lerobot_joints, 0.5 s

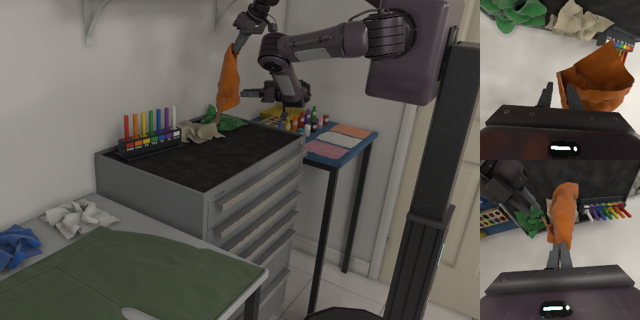R joints 118 0 -104 73 -77 2 172, 607 53 1315, 50 0 -87, 14 99 7, 2. L joints 77 2 -126 81 38 -97 91, 606 -18 1144, 95 28 -14, -29 96 0, 27. Torso joints 931. Base. Camera -232 1336 1545, 49 -78 -39, -83 -55 7
{"right_j1.pos": 118.1, "right_j2.pos": -0.3, "right_j3.pos": -103.7, "right_j4.pos": 72.6, "right_j5.pos": -76.7, "right_j6.pos": 2.2, "right_j7.pos": 172.3, "right_grip.pos": 2, "left_j1.pos": 76.8, "left_j2.pos": 2.0, "left_j3.pos": -126.2, "left_j4.pos": 81.2, "left_j5.pos": 37.9, "left_j6.pos": -97.4, "left_j7.pos": 91.0, "left_grip.pos": 25, "t1.pos": 931.1, "forward.pos": 0.0, "left.pos": 0.0, "turn_left.pos": 0.0}

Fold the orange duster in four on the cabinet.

{"right_j1.pos": 118.2, "right_j2.pos": -0.4, "right_j3.pos": -103.7, "right_j4.pos": 72.6, "right_j5.pos": -76.7, "right_j6.pos": 2.2, "right_j7.pos": 172.3, "right_grip.pos": 2, "left_j1.pos": 73.2, "left_j2.pos": 1.7, "left_j3.pos": -121.9, "left_j4.pos": 73.4, "left_j5.pos": 36.2, "left_j6.pos": -92.0, "left_j7.pos": 89.6, "left_grip.pos": 25, "t1.pos": 931.2, "forward.pos": -0.1, "left.pos": 0.1, "turn_left.pos": 0.0}
